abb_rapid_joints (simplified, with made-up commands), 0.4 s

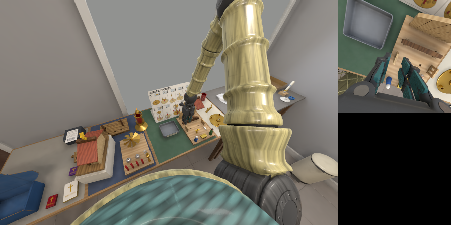R joints 134 26 -14 118 -34 -13 6, 564 -464 125, 0 0 -100, -2 -100 0, 30. Torso joints 793. Base. Camera 120 -42 825, 60 -35 -72, -50 -86 0
MoveAbsJ [133.9,26.1,-13.6,118.4,-34.2,-13.0,6.1], v10, fine, tool0;
g_MoveTo 30.0;
Set_torso [793.1];
Set_base [0.0,0.0,0.0];

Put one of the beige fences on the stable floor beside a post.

MoveAbsJ [123.7,26.5,-12.5,114.6,-32.0,-6.5,8.4], v300, fine, tool0;
